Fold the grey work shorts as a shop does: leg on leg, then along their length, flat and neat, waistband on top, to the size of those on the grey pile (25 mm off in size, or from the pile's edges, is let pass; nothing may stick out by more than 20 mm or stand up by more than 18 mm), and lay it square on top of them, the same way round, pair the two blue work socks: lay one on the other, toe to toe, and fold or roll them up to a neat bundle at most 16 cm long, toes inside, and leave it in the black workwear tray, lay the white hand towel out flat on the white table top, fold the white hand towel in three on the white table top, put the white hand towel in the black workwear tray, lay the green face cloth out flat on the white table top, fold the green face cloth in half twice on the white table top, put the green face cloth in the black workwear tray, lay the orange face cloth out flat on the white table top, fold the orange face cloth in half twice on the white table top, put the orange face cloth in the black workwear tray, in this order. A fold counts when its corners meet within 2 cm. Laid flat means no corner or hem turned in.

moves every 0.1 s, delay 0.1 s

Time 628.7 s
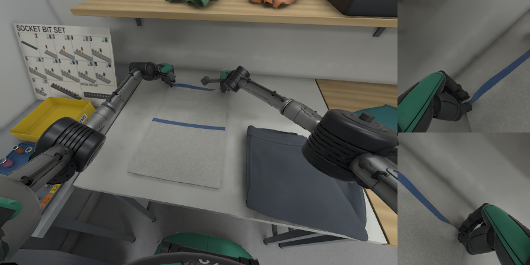C552 R523615405500596529500471596000t515545622i519558625m504556625r488551622l472552609e557558291 L463615418509596528467529410000t517462625i522448626m505451626r488453622l472451609e429572302 E510545

R500499503502500500500t501502499i502495498m500500499r500508500l500507501 L501499503502500499500t500487495i498502499m499498498r500492500l500493500
R500499503502500500500t500492502i502500500m500502500l500507500 L502499503502500499500t499496499i499501499m499497499r500494500l499495500
R500498504503500500500t499484503i502506500m501508500r500511500l500510500 L502500503502500499500t499503499i500495498m499491499r500492500l500492500
R500499504503500500500t499488503i501502500m500504500r500504500l500505500 L501499504502500499500t499501500i500499499m500495500r500497500l501496500
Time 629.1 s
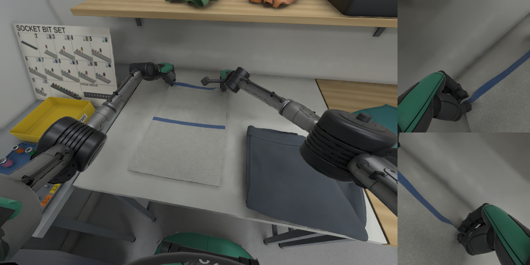C552 R523614406500595532500468595001t516542622i520559626m504557625r488557622l472558609e556558291 L463614420511595530468532411000t516461625i521445627m504448626r488448622l472446609e430571302 E510545

R500499503503500500500t499488501i501507500m500507500r500507500l500508500 L501499503502500499500t499507500i500494498m500490500r500493500l500493500
R500499503t500498500i500501500m500501500r500502500l500503500 L501498503503500499500t499504500i500496500m500497500r500496500l500496500
R501499503502500500500t500495500i500506500m500506500r500507500l500508500 L501499503t500508500i500492500m500493500r500492500l500492500
R500498504503500500500t500499500i500501500m500502500r500502500l500502500 L501499503502500499500t500502500i500498501m500499500r500497500l501496500
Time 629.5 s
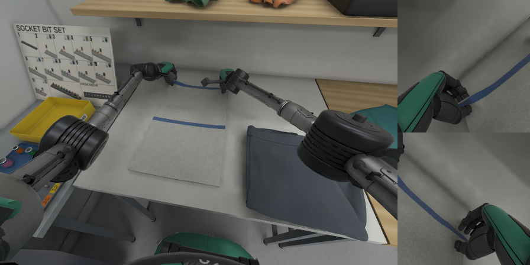C552 R523614408500593535500465593021t515528625i521564626m504564625r488564622l472566609e554558291 L464614421513593533468536412011t515466625i521441625m504439625r488441622l472439609e431571302 E510545

R500496503503501500500t500494500i500507500m500507500r500507500l500507500 L501496503502500499500t500506500i500494500m500494500r500493500l501492500
R500493503503501500500t500499500i500501500m500501500r500501500l501501500 L501493503502500499500t500502500i500498500m500498500r500497500l500497500
R501491503t500494500i500506500m500506500r500506500l501506500 L501490503503500499500t500507500i500493500m500493500r500492500l500493500
R501491502502500500500t500493500i500507500m500507500r500507500l500507500 L501490503t500511500i500489500m500489500r500489500l500490500
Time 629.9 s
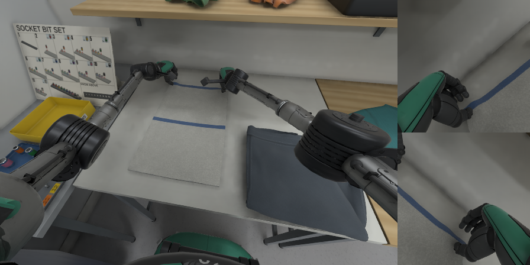C552 R523612410500592539501461592030t515525625i521569626m504569625r488570622l472572609e553558291 L464613423514592536469538413021t515471624i521435625m504435625r488435622l473432609e431571303 E510545

R501489500501500500500l500507500 L499490499t500511500l500490500
R500488498499500500500 L499488496499500501500
R499486497498500500500e510491502 L499486494498500501500
R499487496498500500500 L499487494498500500500
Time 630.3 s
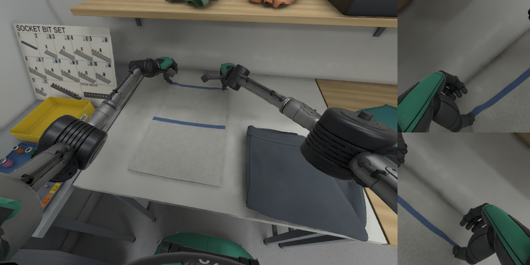C552 R523608410500592540501460592043t515518625i521576626m504576625r488576622l473579609e556557291 L464608423514592537469539414042t515482624i521425625m504424625r488424622l472422609e430571302 E510545

R500492497498500500500 L499492496
L500498498499500500500
hold
hold
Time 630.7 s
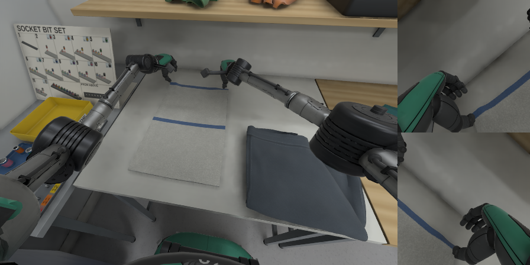C552 R523605409500593538501462593044t515518625i521576626m504576625r488577622l473579609e559554292 L464605421513593535469538413044t515483624i521424625m504424625r488424622l472421609e428571302 E510545

L500499500
hold
R500499499
R499498499 L500499499
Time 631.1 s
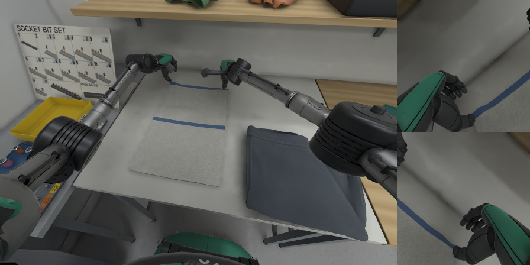C552 R523605409500593538501462593044t515518625i521576626m504576625r488577622l473579609e559554292 L464604421514593535469537413044t515483624i521424625m504424625r488424622l472421609e428571302 E510545

hold
hold
hold
B502501500
B509503500
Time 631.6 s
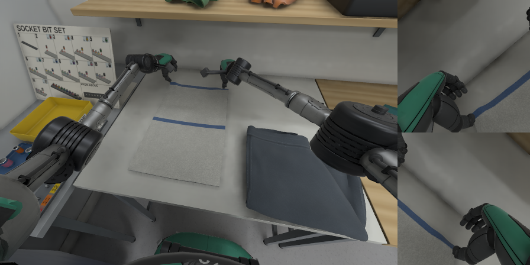C552 R523604409500593538501462593044t515518625i521576626m504576625r488577622l473579609e559554292 L464604421514593535469537413044t515483624i521424625m504424625r488424622l472421609e428571302 E510545

B517505500
R500503503 B522507500
B524508500
B521507500
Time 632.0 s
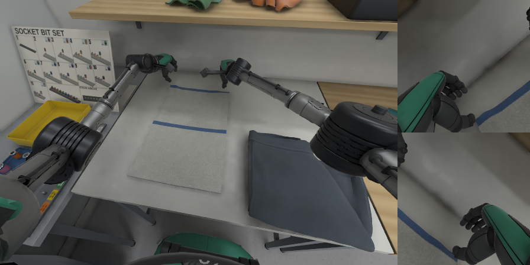C552 R523604409500592538501462592044t515518625i521576626m504576625r488577622l473579609e559554292 L464604421513593535469537413044t515483624i521424625m504424625r488424622l472421609e428571302 E510545

B514504500
hold
hold
hold
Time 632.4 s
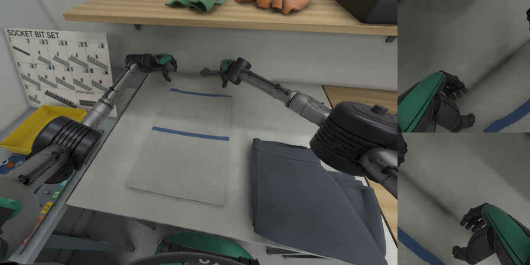C552 R523605408500593538501462593044t515518625i521576626m504576625r488577622l473579609e559554291 L464605421514593535469537413044t515483624i521424625m504424625r488424622l472421609e428571301 E510545

hold
hold
hold
hold
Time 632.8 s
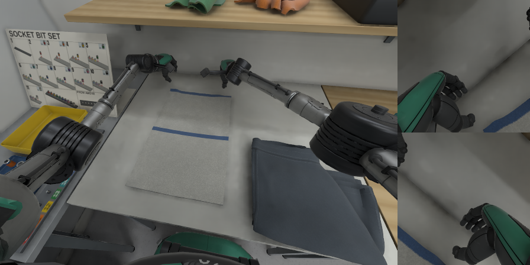C552 R523604409500593538501462593044t515518625i521576626m504576625r488577622l473579609e559554292 L464605421514593535469537413044t515483624i521424625m504424625r488424622l472421609e428571302 E510545

hold
hold
hold
R502503495495500500500t500501500i500498500m500498500r500499500l500498500 L500503495495499502500t500498500r500501500l500501500
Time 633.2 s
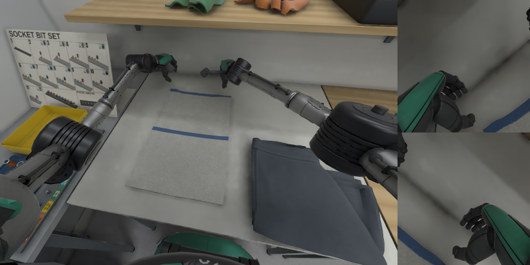C552 R523604409500593538501462593044t515518625i521576626m504576625r488577622l473579609e559554292 L464604421514593535469537413044t515483624i521424625m504424625r488424622l472421609e428571302 E510545

R504507490490501500500t500503500i500497500m500497500r500497500 L501506489490499504500t501493499i500503500m500502500r500503500l500503500
R504507488488501500500t501506500m500499500l500497500 L502507487489499504500t500497500i500502500
R504507488487501500500t501511498i500495499m500498499r500496500l500496500 L502508486489499504500t500495500i500503500r500504500l500504500
R504508489487501500500t500502500i500498500m500499500 L502508487489499504500t501486497i499507499m500504499
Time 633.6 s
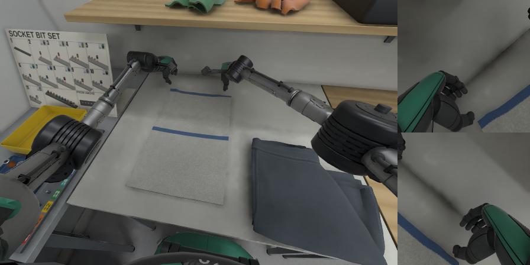C552 R524607405500596527502473596039t515520625i521574626m504574625r488574622l473577609e559554292 L464607417509597524468526409038t515478624i521426625m504425625r488426622l472424609e428570302 E510545

R503508489488501500500t500506499i500495500m500497500r500496500l500496500 L502508488489499504500t500497500i500504500m500505500r500503500l500504500
R503508489488501500500t499498501i500499501m500499501l500498500 L502508487488499504500t500496500m500502500
R504507489488501500500t500501500i500498500 L502507487489499504500t500493498i500505499m500503499
R502504493t500498500m500497500 L501504492493500503500t500502500i500500501m500501500
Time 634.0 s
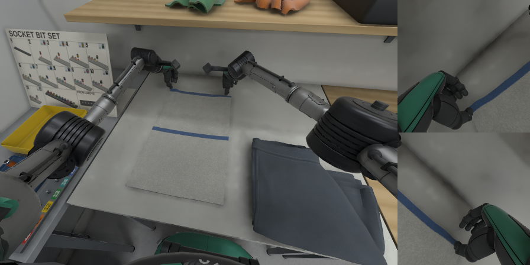C552 R526611399500600508503492600029t515527624i521569626m504572625r488570622l473572609e556552292 L465611411503600508469508405027t515472624i521430625m504429625r488429622l472428609e430569304 E510545

R501501497498500500500 Lt500505501i500499500
hold
Li500499500
R500500500 L500500500
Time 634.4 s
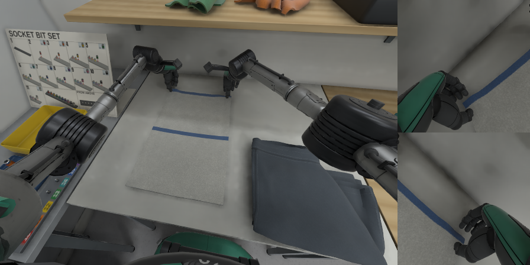C552 R526612397500600502503498600029t515525624i521569625m504569625r488570622l472572609e555552293 L465612408501600501469501405028t515474624i521431625m504430625r488430622l472428609e431568305 E510545

R500503500 L501504501
R500508500 L501508503
R500510500e495500500 L501509504501499500500
R500509500e497499500 L501508503
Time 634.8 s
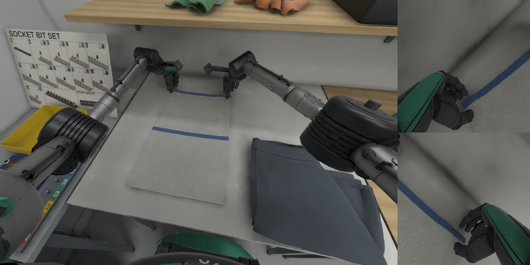C552 R526614397500600502503498600029t515525624i521569625m504569625r488570622l472572609e554553293 L465614409501600501469501405030t515475624i521430625m504430625r488430622l472428609e432567305 E510545

R501505500e498500500 L501505501
Re499500500
hold
L500500500
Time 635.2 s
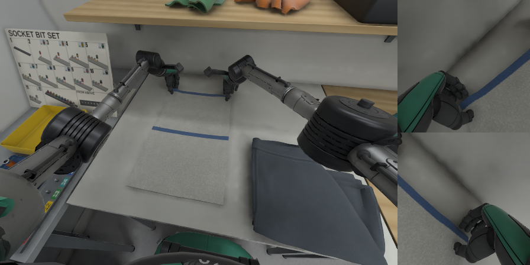C552 R526616397500600502503498600029t515525624i521569625m504569625r488570622l472572609e553552293 L466616410501600502469502405030t515475624i521430625m504430625r488430622l472428609e433567305 E510545

Rt500499501
hold
hold
R500501500 L500501500
